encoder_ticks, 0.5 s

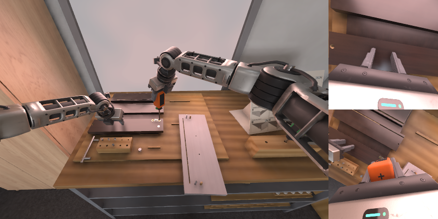R joints 85 15 -85 65 79 -69 15, 602 -28 202, 31 22 -92, 59 -81 0, 42. L joints 77 31 -102 69 -108 51 -140, 597 192 54, 36 -5 -93, -14 -99 0, 44. Torso joints 480. Base. Camera 118 -9 542, 75 -7 -66, -10 -99 0
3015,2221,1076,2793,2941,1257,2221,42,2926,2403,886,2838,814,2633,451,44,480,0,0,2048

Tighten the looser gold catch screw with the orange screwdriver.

3030,2192,1088,2751,2952,1229,2218,32,2909,2392,883,2812,824,2625,440,44,479,0,0,2048
